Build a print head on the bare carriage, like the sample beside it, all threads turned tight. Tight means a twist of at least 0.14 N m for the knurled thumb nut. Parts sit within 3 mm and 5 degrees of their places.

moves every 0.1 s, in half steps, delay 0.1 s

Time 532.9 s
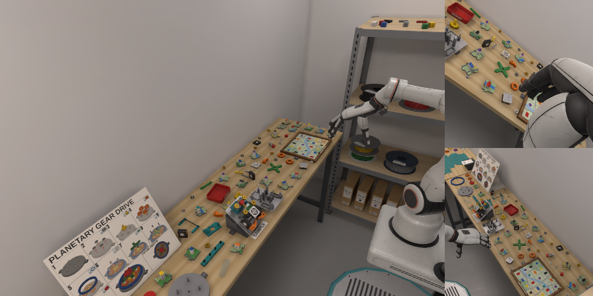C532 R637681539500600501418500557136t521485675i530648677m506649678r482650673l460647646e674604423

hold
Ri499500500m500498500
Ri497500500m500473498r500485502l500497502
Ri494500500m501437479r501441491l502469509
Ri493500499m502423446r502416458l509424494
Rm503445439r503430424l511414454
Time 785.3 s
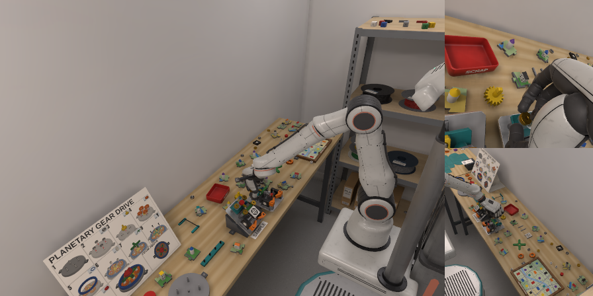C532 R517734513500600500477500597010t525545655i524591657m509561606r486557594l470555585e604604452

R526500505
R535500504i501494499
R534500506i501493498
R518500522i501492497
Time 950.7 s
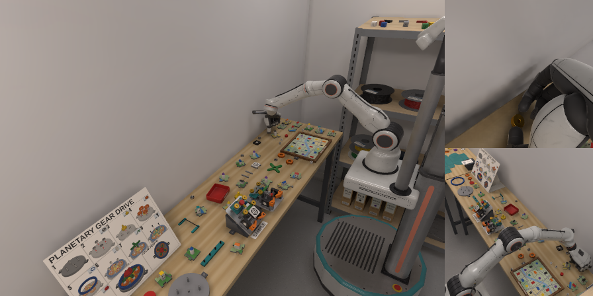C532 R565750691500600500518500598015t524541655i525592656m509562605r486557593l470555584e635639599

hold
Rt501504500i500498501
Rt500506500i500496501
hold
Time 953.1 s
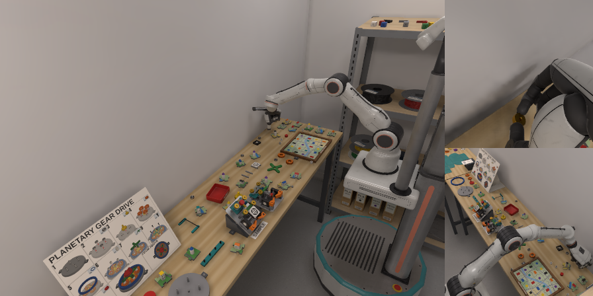C532 R565743691500600500518500598006t524547654i525586657m509564589r486560580l469560573e637636597

hold
hold
R501498498
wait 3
R496482475
R491466450
R483454419500492500500
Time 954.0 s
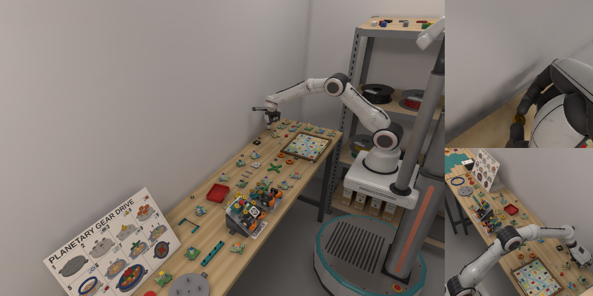C532 R564741687500600500518500598006t525547654i525586657m509564589r486560580l469560573e638633594

R480454399500482500500
R478458387500472500500
R480464383499466497500
R480470382498460499500
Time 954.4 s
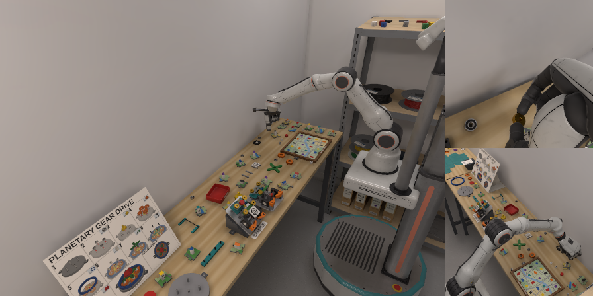C532 R560732665500600501502499600006t525547654i525586657m509564589r486560580l469560573e644620581

R480474382498458499500
R483478380496456499500
R485482381496456500500
R487484380497456501500
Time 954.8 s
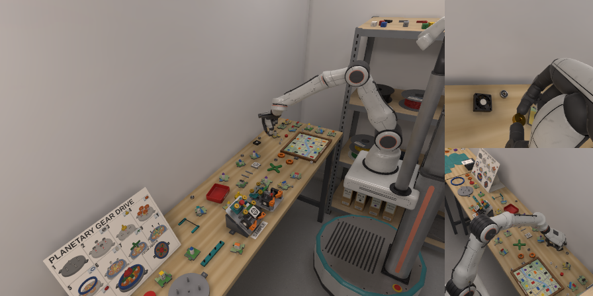C532 R555727639500600501470499596006t525547654i525586657m509564589r486560579l469560573e653612569

R487488380497454501500
R485490379496454499500
R486492377496452499500
R485494379496452500500
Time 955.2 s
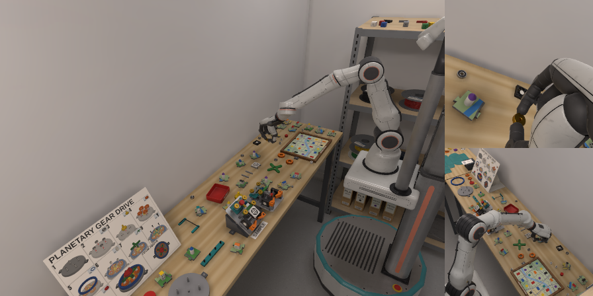C532 R552725612501600502440499580006t525547654i525586657m509564589r486560579l469560573e661607561

R486496377496452500500
R488496378496452500500
R485496379497454501500
R484496379497454501500t500504499i501495497r500501500
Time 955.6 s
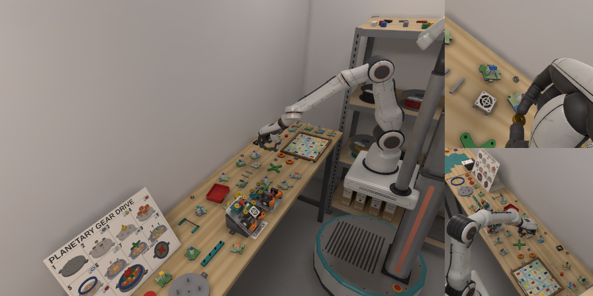C532 R549724585500600502415499553006t525547654i525586657m509564589r486560579l469560573e666605556

R484498379496452500500
R482498378496452500500
R481498380496454500500
R480500377496454500500
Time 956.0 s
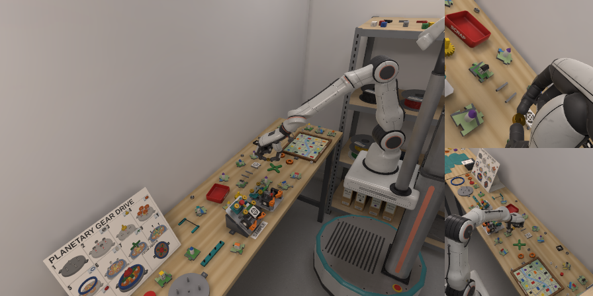C532 R544724558500600502402500521007t524547655i525585656m509564589r486561580l469560573e665605552

R479502379496456500500
R479506385496458500500
R482512395496460500500
R486520422496472500500
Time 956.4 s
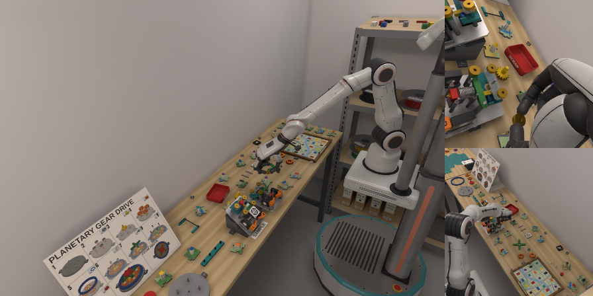C532 R540725533500600502401500488007t524547655i525585656m509564589r486561580l469560573e659607549

R489526449495484502500
R496518477
R498504493497498501500
hold
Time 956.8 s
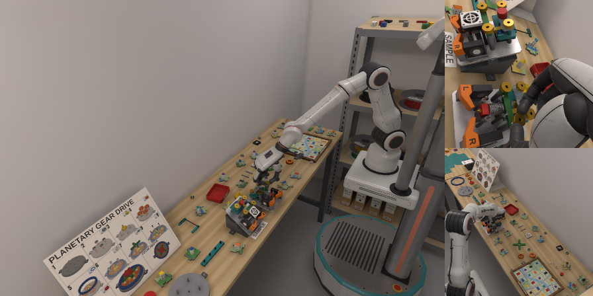C532 R538730523500600501403500478007t524547655i525585656m509564589r486561580l469560573e655609547

R502498501497500501500
R502498501
hold
hold
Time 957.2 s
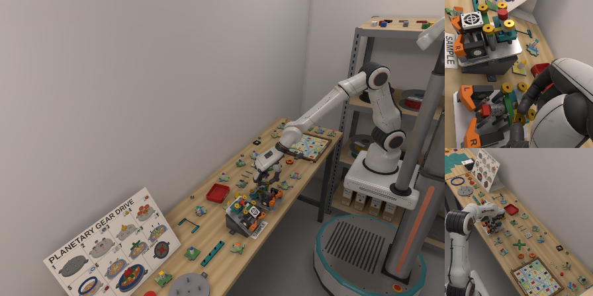C532 R538729523500600500403500478007t524547655i525585656m509564589r486561580l469560573e655609547

hold
Rt501505498
R501498503
hold
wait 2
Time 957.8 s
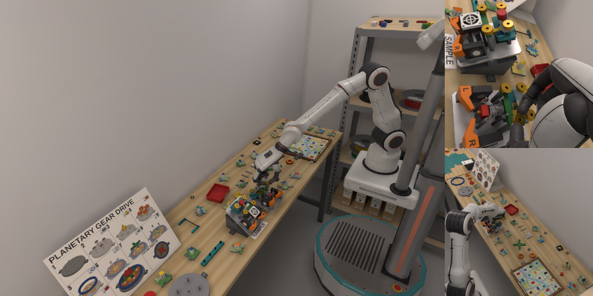C532 R538729523500600500403499478007t524547655i525585656m509564589r486561580l469560573e655609548

R504502501
R501506503
R501506503
hold
hold
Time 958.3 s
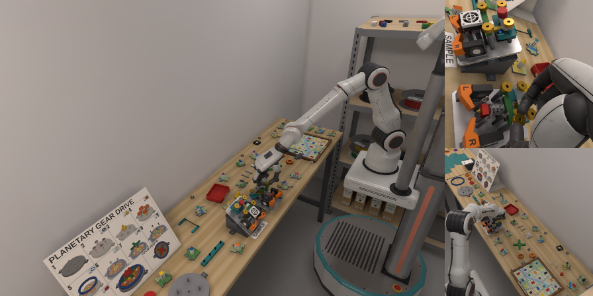C532 R538731524500600500403500478007t524547655i525585656m509564589r486561580l469560573e654609548

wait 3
R504498501
R504500501
R502502501
R502506501
R502506501
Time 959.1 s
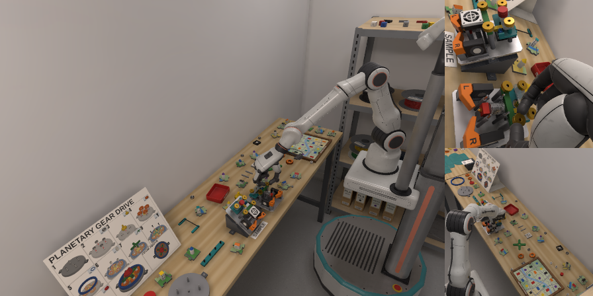C532 R538731524499600500403499478007t524547655i525585656m509564589r486561580l469560573e654609547

R504504501
R502502501i500497499
R502498501
hold
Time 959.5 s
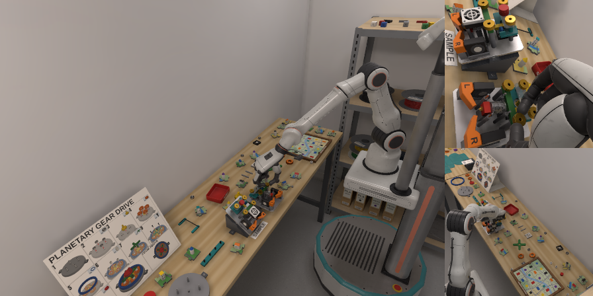C532 R538732524499600500403499478007t524547655i525585656m509564589r486561580l469560573e654609547

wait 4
Rt500503499i500498500
Rt500501500i500499500
Rt500499500i500501500
Rt500498500i500502500
hold
hold
R508498496
R521498489
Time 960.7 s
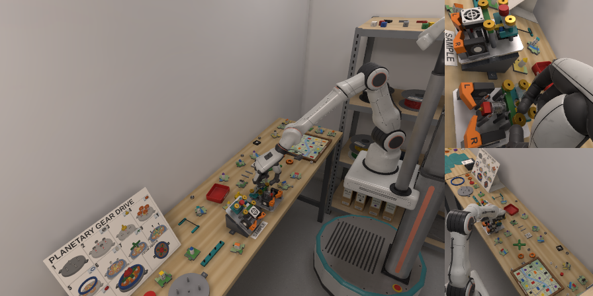C532 R538732523500600500403500478010t524544655i525587656m509564589r486561580l469560573e654609547

R522500493m500499502r500499501l500499501
R508500512501500498500
R501500526i500496498
R499500532t500501500
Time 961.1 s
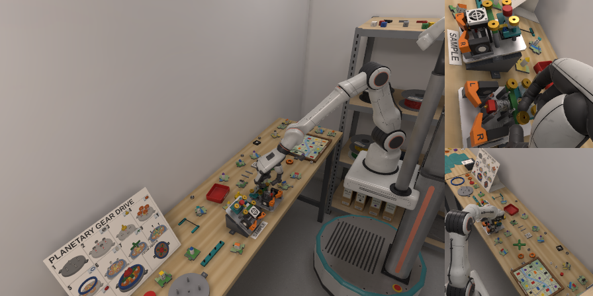C532 R540732524500600500403500477012t524544655i525592658m509563591r486560581l468559573e655609548

R490500522i500493497
R470498506i501493497
R467498490i500495498
R486498480i500501501m500499504r500499503l501500502
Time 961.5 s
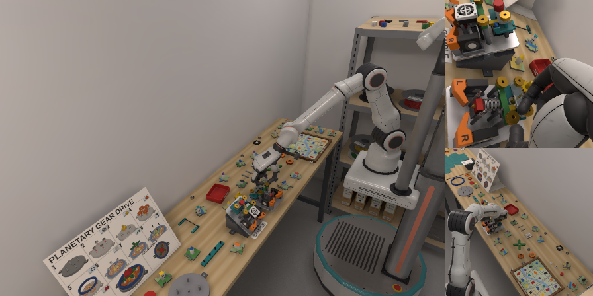C532 R535732526501600500403501477011t523542656i526585655m509563591r486560581l468559574e651611548

R503496474
R507498471t505506498i500503501
R517500477t507509497r500500502l500499502
R534498496t506511496
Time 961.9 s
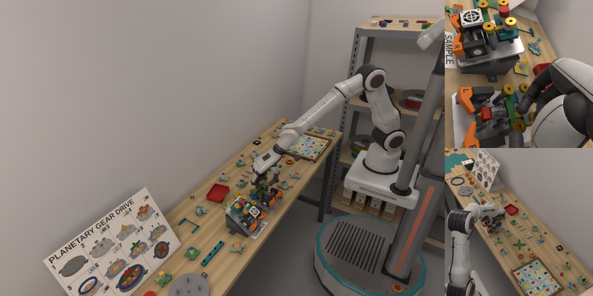C532 R537732521501600500403501477013t524541656i525587656m509562595r486559584l469559576e652610546

R534496513t503509497
R517496523t499501500m500500503r500499503l501500502
R500498528t498498501i499499500m500500505l501499503
R496500533t498496501r500500503
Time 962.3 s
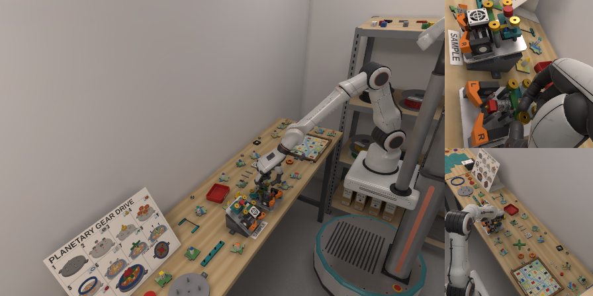C532 R540732524500600500403500477009t525547654i525592657m509562597r486558587l469558579e655609548

R487500523t499498501i500494499r500500502
R470500506
R468500488m500500501l501499501
R489498479i500501500m500500503r500499502l500500502
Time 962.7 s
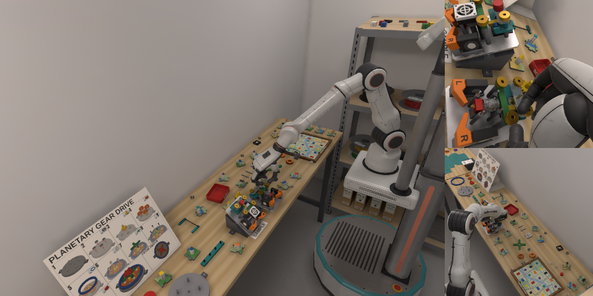C532 R535732526501600500403501477011t523542656i525586656m509562599r486558589l469557580e651611548

R503498474l500500502
R507500471t505506498l500500502
R515500476t506509497
R533498493t506511497
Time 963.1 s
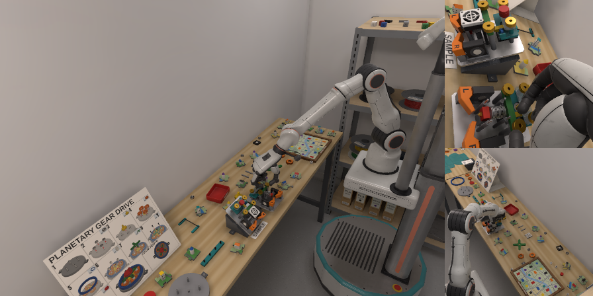C532 R537732521501600500403501477013t524541656i525588656m509562602r486557591l469556583e652610546

R536496513t503509497
R519496524t500502500m500500501r500500501
R500498528t498498501m500500502r499500502
R496500533t498496501i500496499
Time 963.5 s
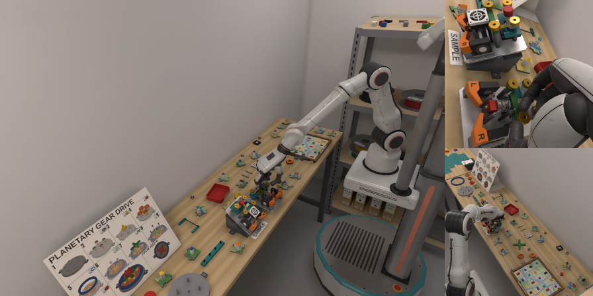C532 R540732524500600500403500477008t526548654i525592658m509562603r486557592l469556583e655609548

R487500523i500494499r500500501
R468500505i500494498
R468500488i500497499l501499501
R489498479i500501500
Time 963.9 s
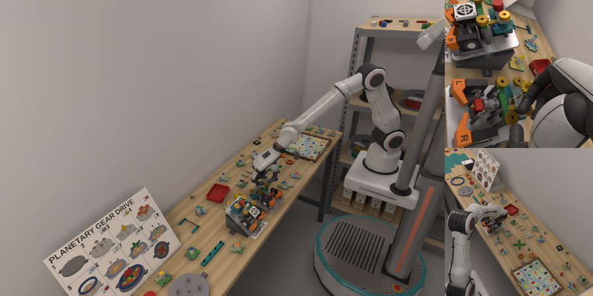C532 R535733526501600500403501477010t523542655i525585655m509562604r486557593l469556583e651611548

R501496475i499503501
R507498471t504507499
R517498477t506510498
R534498494t506512497
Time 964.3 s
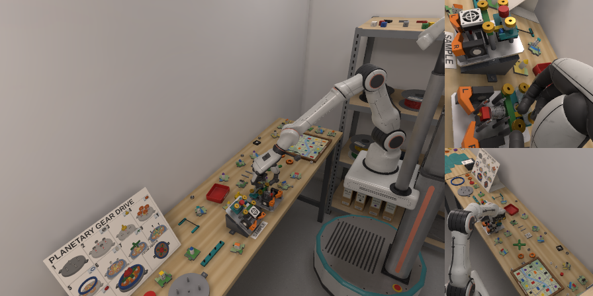C532 R537732521501600500403501477013t523541656i525588656m509562604r486557593l470555584e652610547

R534496511t504510497
R518498522t500502499m500500501r500500501
R500498528t498497501i500499500
R498500533
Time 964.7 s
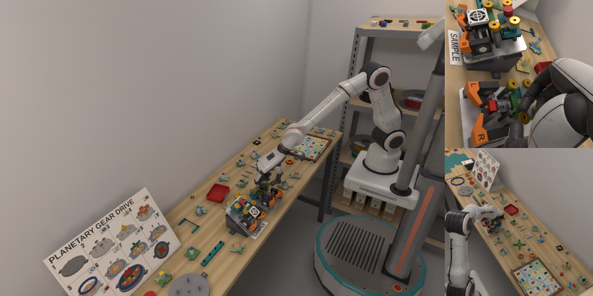C532 R540732524500600500403500477008t526548654i524592658m509562605r486557593l470555584e655609548

R489500524i501495498
R468500505i501494498
R466500489
R487498478i500500501
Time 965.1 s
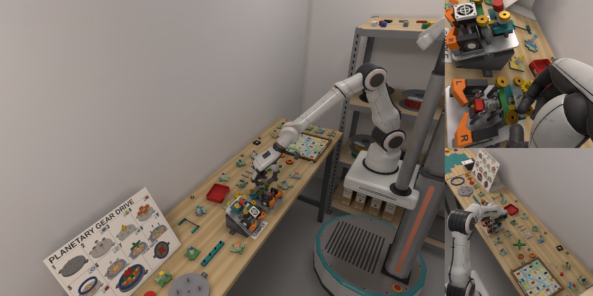C532 R535732526501600500403501477011t523542655i525586655m509562605r486557593l470555584e651611548

R503498474
R507498471t505506498i500502500
R517500477t507509498
R535498492t507512497
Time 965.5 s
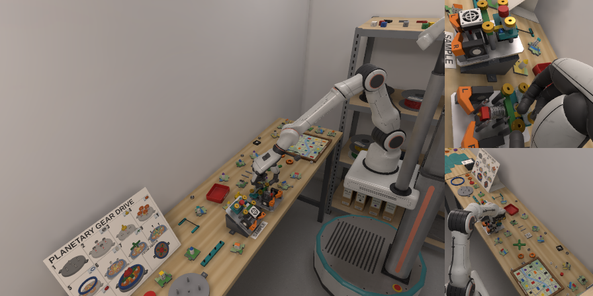C532 R537732521500600500403500477013t524540656i525588656m509562605r486557593l470555584e652610547

R536496511t504510497
R519496524t500502499l500500501
R498498527t498498501
R496500533t498496501i500496499
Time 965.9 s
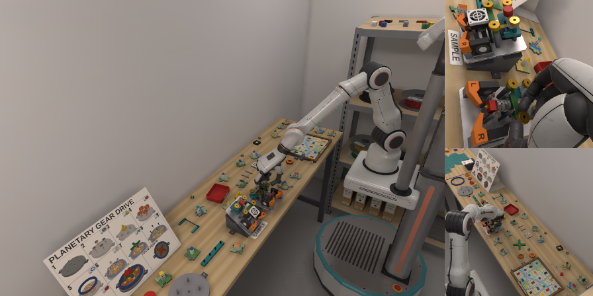C532 R540732524500600500403500477008t526548654i525592657m509562605r486557594l470555585e655609548

R489500524i500495499
R470500506t499498500i500494499
R468500488
R487498478i500501500
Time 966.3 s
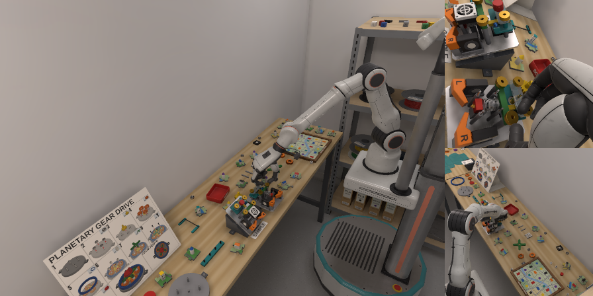C532 R535732526501600500403501477011t523542655i525586656m509562605r486557594l470555585e651611548

R502498473t501504500
R507500471t504507499
R517500477t507510498
R534500494t507512497
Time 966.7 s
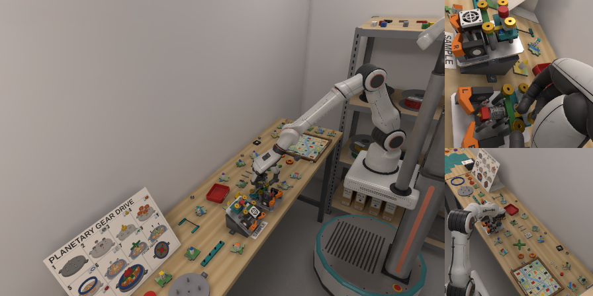C532 R537732521501600500403501477013t523541656i525588656m509562605r486557594l470555585e652610547

R534498511t504510497
R518496522t500502499
R500498528t498498501
R496500533t498496501
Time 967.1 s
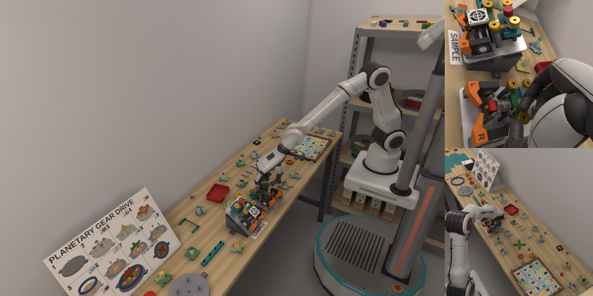C532 R540732524500600500403500477008t526548654i525592657m509562605r486557594l470555585e655609548

R489500524i500495499
R470498506i500494499
R467498490i500497499
R487500478i500501500
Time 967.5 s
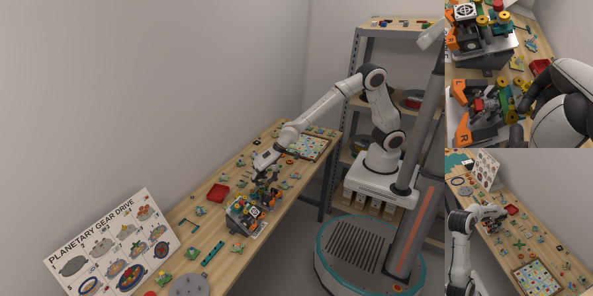C532 R535732526501600500403501477011t523542655i525586656m509562605r486557594l470555585e651611548

R502500473
R507500469t504506499
R518500475t507509499
R535500492t507512498
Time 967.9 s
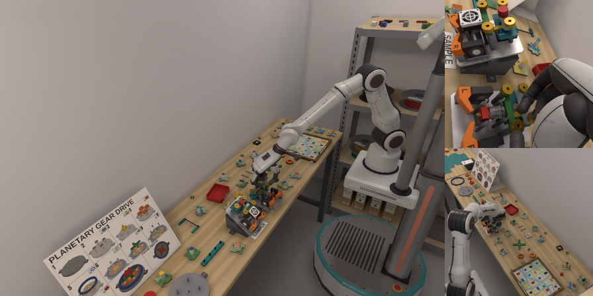C532 R537732521501600500403501477014t523540656i525588656m509562605r486557594l470555585e652610547

R536498513t504510498
R518498522t501502499
R500498528t499497500i500499500
R496500533t498496501i500496499
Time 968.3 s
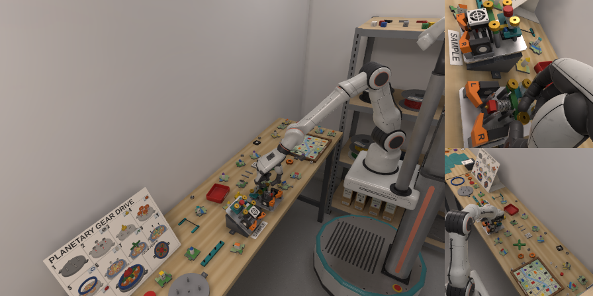C532 R540732524500600500403500477008t526548654i525592658m509562605r486557594l470555585e655609548

R501500526
Ri501494498
R504498501
Ri501495498
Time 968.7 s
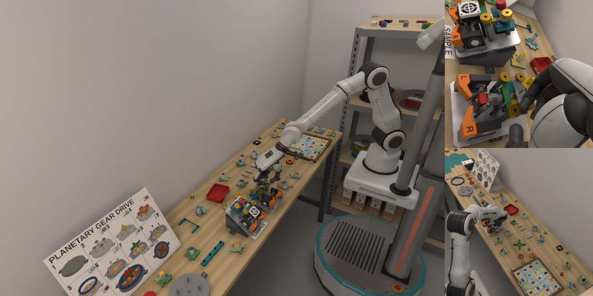C532 R539732528500600500403500478009t525545655i525590657m509562605r486557594l470555585e655609549

hold
R493498497
R471498493
R469498486
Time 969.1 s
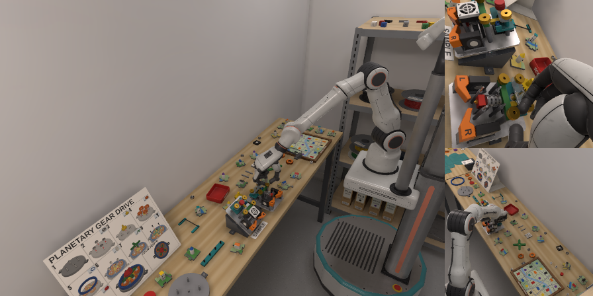C532 R536732527501600500403501478008t525545655i525586656m509562605r486557594l470555585e652610548

R486498480i500501501
R503498474i499503501
R507500471t504507498
R517500477t506509497
